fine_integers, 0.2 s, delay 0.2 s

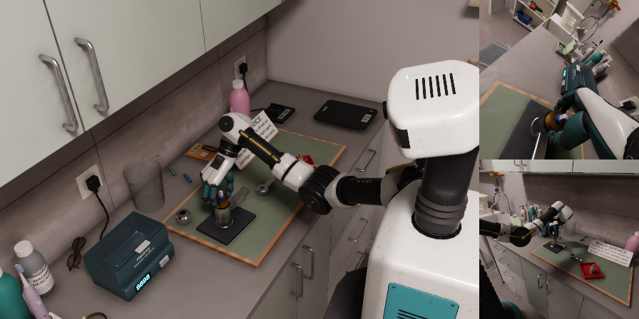R 568 -325 121, 0 1 -100, 32 95 1, 39, tips 15 19 124, 24 73 126, 6 73 125, -10 41 66, -21 39 59. Base. Camera -9 564 1022, 40 -71 -59, -89 -45 -7
56755,-32477,12052,5012,30981,102,3937,1489,1869,12443,2354,7297,12565,601,7315,12536,-997,4051,6568,-2099,3941,5943,0,0,0

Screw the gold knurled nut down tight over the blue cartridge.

56833,-32456,12023,5014,31008,152,2148,1532,2675,12307,2357,6688,12566,601,6817,12536,-1003,4047,6551,-2134,3942,5882,-15,0,1
